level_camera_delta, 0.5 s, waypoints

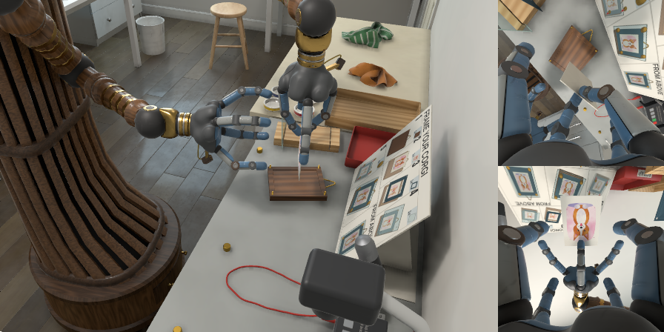R 46 596 875, 100 2 -7, 6 -71 70, 160, tips 0 -90 179, 89 0 179, 0 89 179, -89 0 179. L 144 590 868, 0 100 0, 100 0 -7, 0, tips 0 8 178, 116 0 177, 0 -8 178, -116 0 177. Base. Camera 822, 1 63 77, 100 -2 0

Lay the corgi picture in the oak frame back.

R571502495499501498493t500504500i497500500m500497500r503500500 L500500500t500487492i500500500m500519488r500500500 B500500500
